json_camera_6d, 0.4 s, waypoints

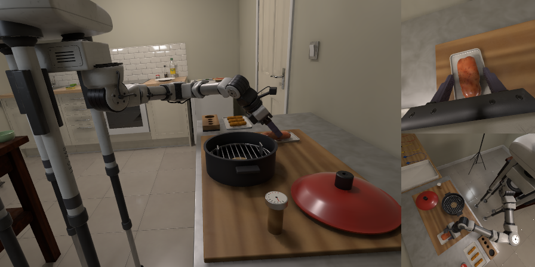R 282 -13 833, 68 68 26, 1 35 -94, 68. Camera 345, -7 -94 -34
{"arm": {"position": [0.282, -0.013, 0.833], "rotation": [0.730, -0.643, -0.232, 0.012, 0.351, -0.936], "gripper": 0.068}}

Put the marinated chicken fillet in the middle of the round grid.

{"arm": {"position": [0.286, -0.002, 0.837], "rotation": [0.729, -0.644, -0.232, 0.014, 0.352, -0.936], "gripper": 0.046}}
